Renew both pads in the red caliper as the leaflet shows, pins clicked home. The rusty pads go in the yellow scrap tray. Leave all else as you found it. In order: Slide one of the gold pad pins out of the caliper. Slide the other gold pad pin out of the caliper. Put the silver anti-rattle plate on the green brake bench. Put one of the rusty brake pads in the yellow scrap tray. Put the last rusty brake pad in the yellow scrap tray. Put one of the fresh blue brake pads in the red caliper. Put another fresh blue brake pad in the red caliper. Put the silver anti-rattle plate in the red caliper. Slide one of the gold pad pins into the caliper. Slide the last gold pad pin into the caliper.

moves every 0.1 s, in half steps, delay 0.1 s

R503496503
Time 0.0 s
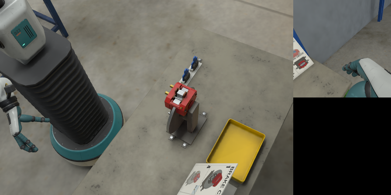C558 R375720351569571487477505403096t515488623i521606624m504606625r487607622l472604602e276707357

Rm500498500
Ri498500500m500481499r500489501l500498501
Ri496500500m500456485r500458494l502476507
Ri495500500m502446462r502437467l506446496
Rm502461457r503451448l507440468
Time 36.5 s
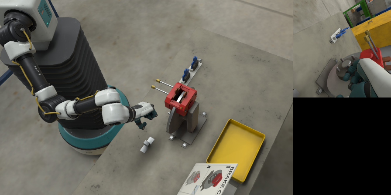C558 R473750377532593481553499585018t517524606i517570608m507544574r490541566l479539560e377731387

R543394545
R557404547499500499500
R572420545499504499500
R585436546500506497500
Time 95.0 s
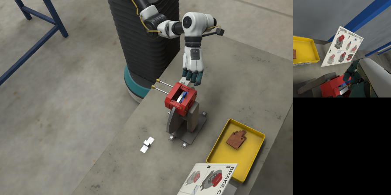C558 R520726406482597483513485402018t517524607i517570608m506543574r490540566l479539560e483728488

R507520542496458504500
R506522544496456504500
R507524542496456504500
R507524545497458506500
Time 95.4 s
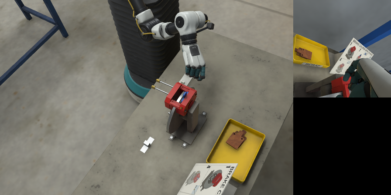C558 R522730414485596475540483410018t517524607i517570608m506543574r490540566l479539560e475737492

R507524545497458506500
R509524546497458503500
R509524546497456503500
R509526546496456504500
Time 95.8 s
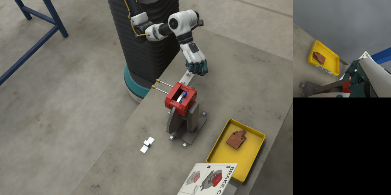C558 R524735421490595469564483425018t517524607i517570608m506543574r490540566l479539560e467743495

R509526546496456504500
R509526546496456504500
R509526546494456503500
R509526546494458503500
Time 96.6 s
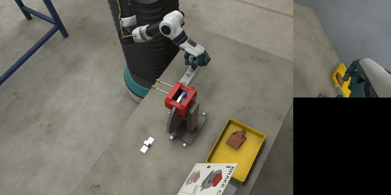C558 R528747438504592460595485474018t517524607i517570608m506543574r490540566l479539560e448749500

R505528548493456505500
R506528549493458505500
R505530548493458505500
R502530548493458505500
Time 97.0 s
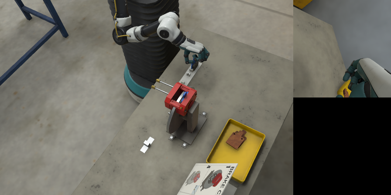C558 R529752447513590459599487503018t517524607i517570608m506543574r490540566l479539560e441750501

R500530547493456505500
R500530547495456506500
R502528545495456506500
R500526544495458506500
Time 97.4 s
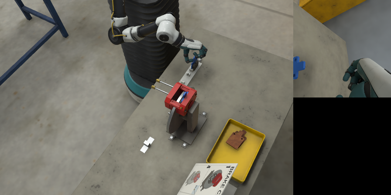C558 R530759456522589459595491531018t517524607i517570608m506543574r490540566l479539560e435749502

R500526544495458506500
R499526543493458505500
R499524543494456503500
R499522543494456503500
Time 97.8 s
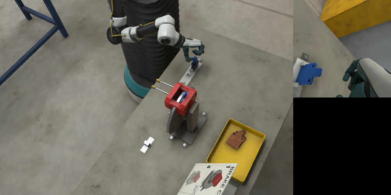C558 R530764464530588463582496557018t517524607i517570608m506543574r490540566l479539560e434750503

R500516533496466502500
hold
R500500506
hold
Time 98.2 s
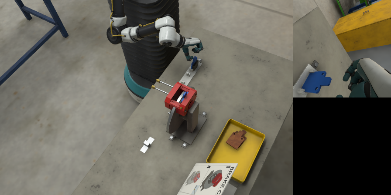C558 R530768470537587467568499573018t517524607i517570608m506543574r490540566l479539560e433750503

hold
hold
hold
R501498501
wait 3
R500504511499488499500
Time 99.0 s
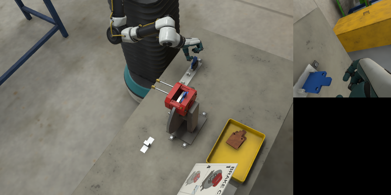C558 R530768470536587468568499573018t517524607i517570608m506543574r490540566l479539560e433750503

R499512521497476500500
R499516521497476500500
R502512515497484500500
R500506508
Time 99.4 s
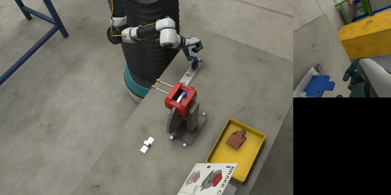C558 R530770473540587471559500581018t517524607i517570608m506543574r490540566l479539560e434750504

hold
R500498503
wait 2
R501504501500498500500
R501512501
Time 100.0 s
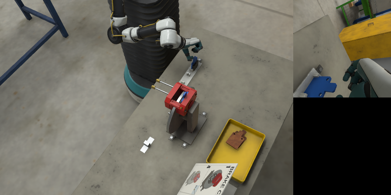C558 R530771473541587471557500582018t517524607i517570608m506543574r490540566l479539560e434751504

R501522499500498500500
R500528500500498500500
R500528500
R501520501
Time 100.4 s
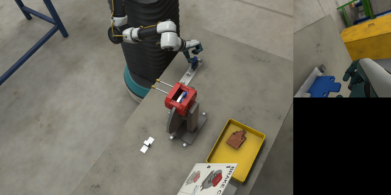C558 R530775473541587472556500583018t517524607i517570608m506543574r490540566l479539560e435751506

R501510501
hold
hold
Rt500505500i500495500
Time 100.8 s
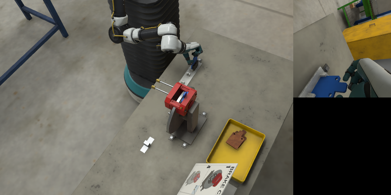C558 R530778473541587472556500583018t517524607i517570608m506543574r490540566l479539560e435752507

hold
Ri500495500
Ri501495500
Rt500501500i501495500
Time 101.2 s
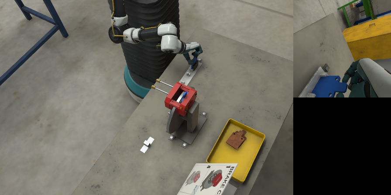C558 R530778473541587472556500583011t517528607i517565608m506543574r490540566l479539560e435752507

Rt500502500i501495500
Rt500503500i500500499
Rt500502498i500497498
Rt501509495i502490494m500500498r500500498l500501498
Rt502515492i503484491m500500497r500500497l501500497
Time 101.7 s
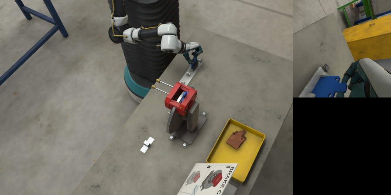C558 R530778473541587472556500583008t517530607i518562608m506543574r490540566l479539560e435752507

Rt502517492i503483491m500500497r500500497l501501497
Ri503482490m500500497r500500497l501501497
Rt501517491m500500497r500500497
Rm500500497r500500497l500500498
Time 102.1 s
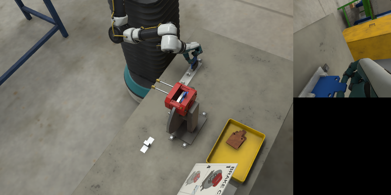C558 R530778473542587472556500583006t518531606i519561608m506543570r490540563l479540556e435752507

Rt502517491m500500497r500500497l500500498
hold
R500492503m500500497r500501497l500501498
R500482503
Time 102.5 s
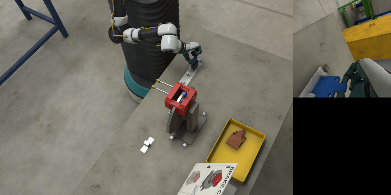C558 R530778473541587472556500583006t518531606i518561608m506543566r491540559l479540553e435752507

R500466503
R501450501m500501498r499501499l500501499
R508442497
R524436492500502500500
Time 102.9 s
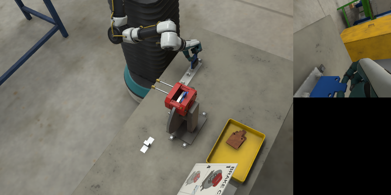C558 R530772473541587472556500583006t518531607i518561608m506544563r490541557l478542552e434751505

R545434484500504500500m500501500r500502499
R566430479500506500500
R580426473500508500500
R585420470500508500500
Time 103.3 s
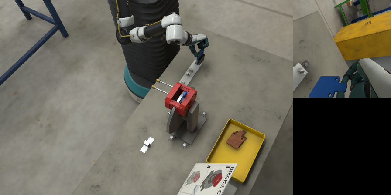C558 R539760469541587471558500582007t518531607i518561608m506545563r490543556l478542551e445750501

R584418471500508500500
R582418473500508500500
R575422475500508500500
R567430478500508500500
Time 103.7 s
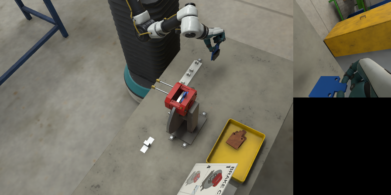C558 R555746463539587470562500578007t518531607i518561608m506545563r490543556l478542551e470745500

R552444485499506499500
R535460492499504499500
R517476497
hold
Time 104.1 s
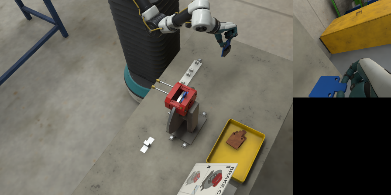C558 R565737459538587468565499576007t518531607i518561608m506545563r490543556l478542551e485738499

hold
hold
hold
hold
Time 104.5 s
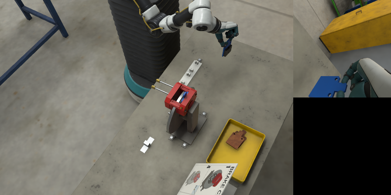C558 R565736459538587468565500576007t518531607i518561608m506545563r490543556l478542551e486737499

Rt501517491i504481488
hold
hold
hold
B498498501
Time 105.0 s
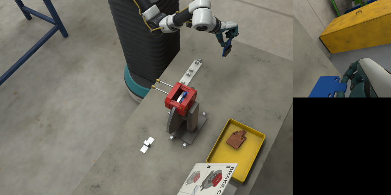C558 R565736459538587468565499576007t518531607i518561609m506545563r490543556l478542551e486737499

B496495503
B494492506
B492489507
B490487509
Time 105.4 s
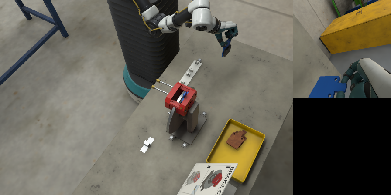C558 R564736459539587468564500577007t518531607i518561609m506545563r490543556l478542551e484737498

B489484510
B487482512
B485479514
R499496504 B483477515
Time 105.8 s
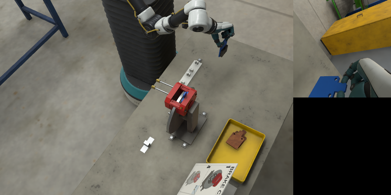C558 R560736459539587469562500578007t518531607i518561609m506545563r490543556l478542551e479737496

B481474517
B480472518
B479470520
B477468521
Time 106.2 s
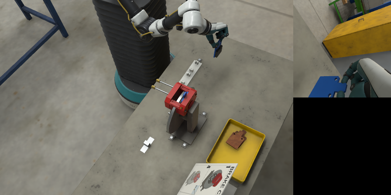C558 R554736459541587471558500581007t518531607i518561609m506545563r490543556l478542551e472737492

B476467522
B474464524
B473462525
B472461525
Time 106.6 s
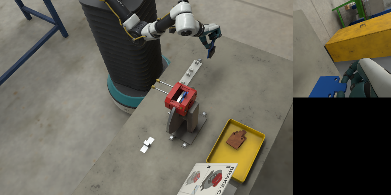C558 R546736459543587474553500585007t518531607i518561609m506545563r490543556l478542551e462737486

B471460526
B471459527
B470458528
B470457528
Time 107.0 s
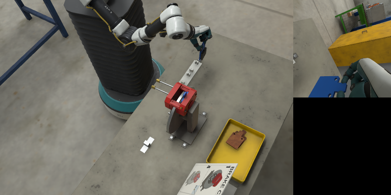C558 R536736458544587477546500589007t518531607i518561609m506545563r490543556l478542551e450737479

B469456529
B468455529
B468455529
B468455530
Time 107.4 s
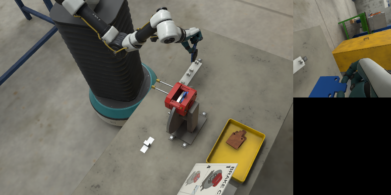C558 R526736456546587481539499592007t518531607i518561609m506545563r490543556l478542551e438737469

B468455530
B468455529
B469456529
B469456529
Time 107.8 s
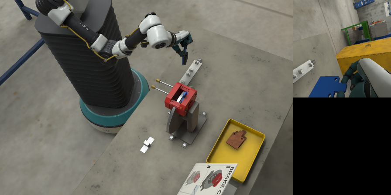C558 R515736452548587485531500595007t518531607i518561609m506545563r490543556l478542551e427737459

B469457529
B469457528
B470457528
B471459526
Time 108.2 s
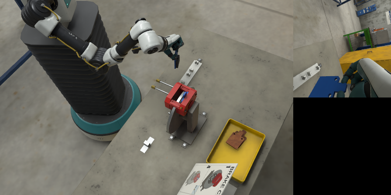C558 R506736449549587489523500597007t517531607i518561609m506545563r490543556l478542551e417737448

B472461526
B473463525
B474464524
R499494504 B475465523
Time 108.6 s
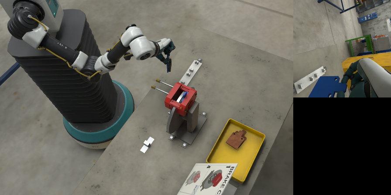C558 R497736444549587493516499599007t517531607i518561609m506545563r490543556l478542551e409737437

B477467521
B478469520
B479471519
B481474518
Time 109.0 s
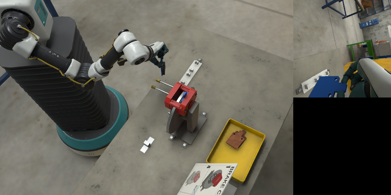C558 R490736440550587496509499600007t517531607i518561609m506545563r490543556l478542551e402737427

B483476516
B484479514
B486481512
B488483511
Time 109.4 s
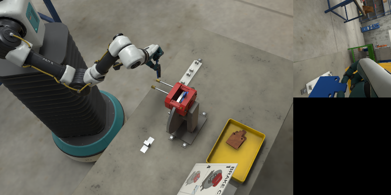C558 R485736437550587498505499600007t517531607i518561609m506545563r490543556l478542551e398737420

B490486510
B491489508
B494491505
B496494504
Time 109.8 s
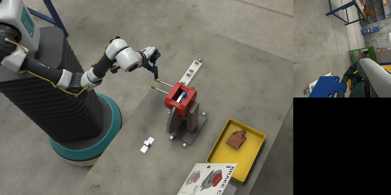C558 R482736435550587500502499600007t517531607i518561609m506545563r490543556l478542551e396737416

B498497502
hold
hold
hold
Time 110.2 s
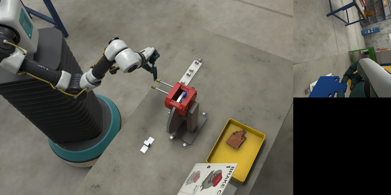C558 R481736434550587500501499600007t517531607i518561609m506545563r490543556l478542551e395737414

hold
R503486500500502500500
R511476500500506503500
R527458495500510506500
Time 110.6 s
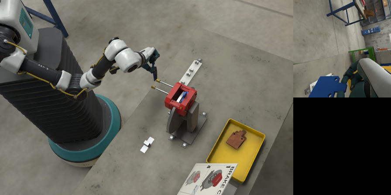C558 R481736434550587500501499600007t517531607i518561609m506545563r490543556l478542551e395737414

R541444489499516507500
R557424477500522508500
R564416467499526510500
R560412450500530511500
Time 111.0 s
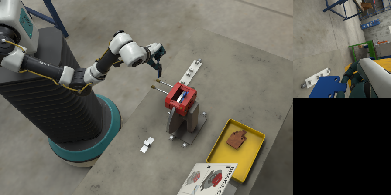C558 R489727432546589495511500599007t517531607i518561609m506545563r490543556l478542551e403728416

R554416436502532510500
R546426418503532508500
R540442407503532508500
R539462397502532510500
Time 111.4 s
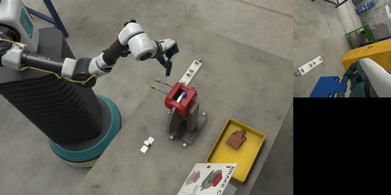C558 R500713420537592489530500595007t517531607i518561609m506545563r490543556l478542551e413710413

R536484397503530511500
R529502404506526511500
R518514421505522510500
R508516447503514506500
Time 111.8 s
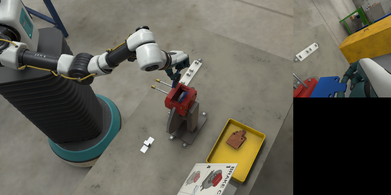C558 R507709400527595485548500588007t517531607i518561609m506545563r490543556l478542551e416694406

R502514472500508503500
R498508490
R496502499500502500500
R494496503
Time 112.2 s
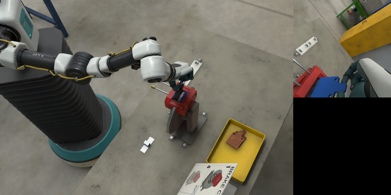C558 R509713392523596485554500584006t517531607i518561608m506545563r490543556l478542551e417690404

hold
hold
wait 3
R494494503
hold
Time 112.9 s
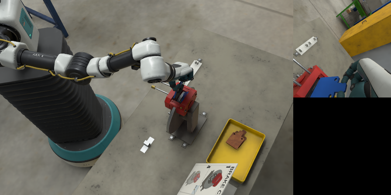C558 R508713392523596485555500584007t517531607i518561609m506545563r490543556l478542551e417690403

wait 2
R494496503
R495496506501502499500i504481486
R495498506503506497500
R495498506504506496500
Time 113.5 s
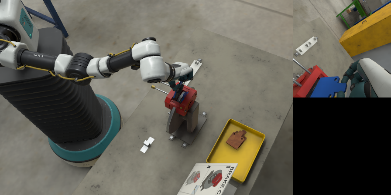C558 R508713392523596485555500584007t517531607i518561609m506545563r490543556l478542551e416692403

R495498506503506497500
R495498506504504498500
R496504504
R494512503
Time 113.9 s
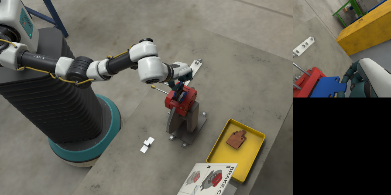C558 R508714393524596486558497581007t517531607i518561608m506545563r490543556l478542551e415696403

R494516503
R494516503
R492510506
R488502508
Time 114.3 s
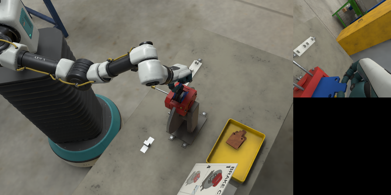C558 R508717393524596487558496581007t517531607i518561608m506545563r490543556l478542551e415699402

hold
hold
hold
hold
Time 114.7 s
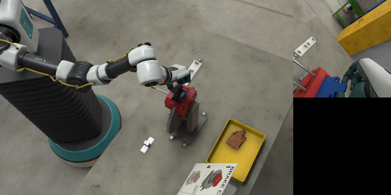C558 R507718394524596487558496581007t517531607i518561608m506545563r490543556l478542551e414701402

hold
hold
R496492502
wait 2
R497494503
hold
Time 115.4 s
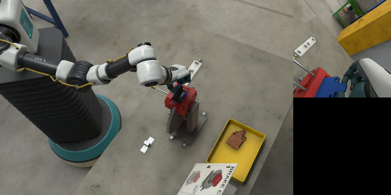C558 R507718394524596487558496581007t517531607i518561608m506545563r490543556l478542551e414701402

R497496503
R496500504497500500500t503516492
R495504506
R493506507
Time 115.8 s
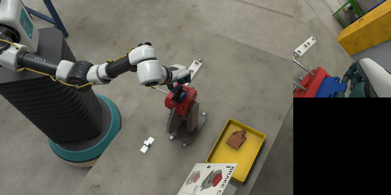C558 R507718394524596486558497581007t517531607i518561608m506545563r490543556l478542551e414701402

R492506506499502501500
R490506507
R490506507
R492506506
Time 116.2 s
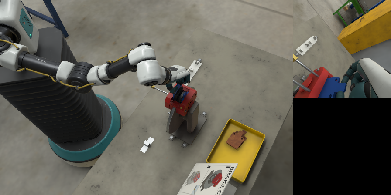C558 R506721395523596485559498581007t518531607i518560608m506545563r490543556l478542551e413703403

R490506505
R490508505
R493508505
R493508505
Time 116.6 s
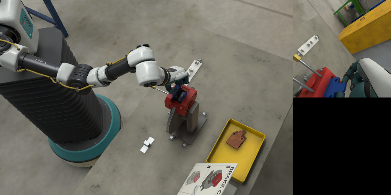C558 R505723395523596485559498581007t518531607i518560608m506545563r490543556l478542551e412706402

R493508505
R493508505
R494506503
R494508503
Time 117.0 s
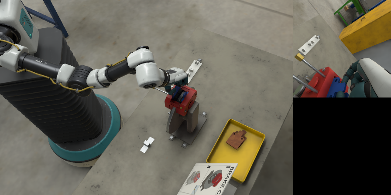C558 R505725395523596485559498581007t518531607i518560608m506545563r490543556l478542551e411708402

R497508503
R497508503
R496508504
R494508503
